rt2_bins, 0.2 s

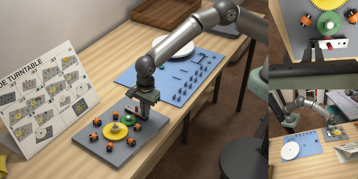R 690 -92 59, 0 0 -100, 39 -92 0, 8. Base. Camera 1254 827 1003, -39 -69 -61, -87 50 -1

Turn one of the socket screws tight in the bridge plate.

0 128 128 128 128 128 128 201 128 128 128
